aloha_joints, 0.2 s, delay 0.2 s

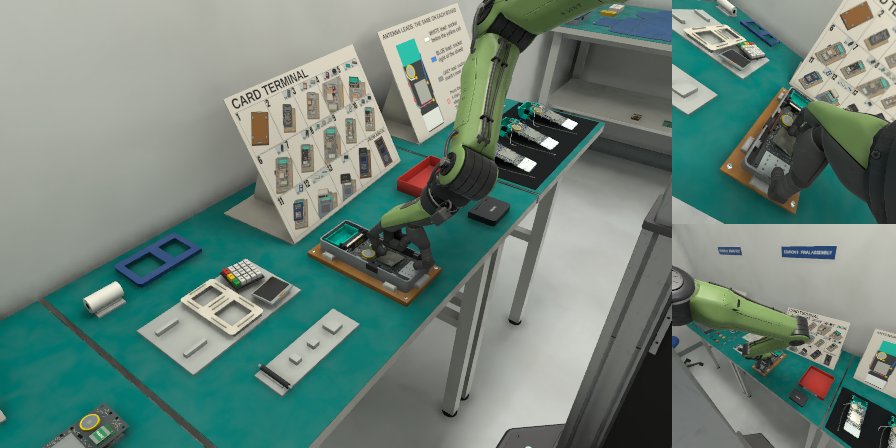R joints -50 49 115 -72 124, 163 -456 848, 3 8 -100, 6 -100 -8, 37, tips 17 12 109, 15 84 110, 6 43 74, -10 40 66. Torso joints 845. Base. Camera 804 -78 1443, -63 -52 -57, -64 77 0
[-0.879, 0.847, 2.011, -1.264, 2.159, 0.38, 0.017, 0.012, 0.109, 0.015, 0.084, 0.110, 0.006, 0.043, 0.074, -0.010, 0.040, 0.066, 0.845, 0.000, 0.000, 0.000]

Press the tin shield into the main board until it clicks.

[-0.877, 0.844, 2.010, -1.260, 2.157, 0.25, 0.016, 0.005, 0.108, 0.018, 0.057, 0.100, 0.006, 0.043, 0.074, -0.010, 0.040, 0.066, 0.846, 0.000, 0.000, 0.000]
